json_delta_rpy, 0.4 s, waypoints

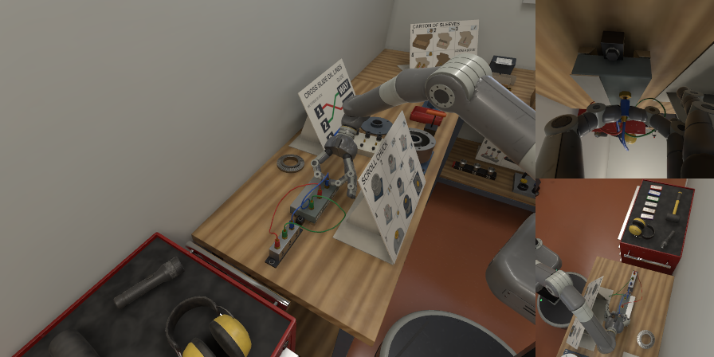R 664 126 70, -22 68 -70, -95 -32 -1, 7, tips 0 -17 157, 30 94 177, 0 14 159, -30 94 176. Camera 156 743 783, 61 -44 -66, -61 -79 -4

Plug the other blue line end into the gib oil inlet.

{"arm": {"position": {"x": 0.0, "y": 1.4, "z": -10.9}, "rotation": {"roll": 0.0, "pitch": 0.1, "yaw": 0.0}, "grip": 0.00, "thumb": {"thumb_x": 0.0, "thumb_y": 20.6, "thumb_z": -13.2}, "index": {"index_x": 0.0, "index_y": -0.1, "index_z": 0.1}, "middle": {"middle_x": 0.0, "middle_y": -33.2, "middle_z": -25.4}, "ring": {"ring_x": 0.0, "ring_y": 0.1, "ring_z": -0.1}}}
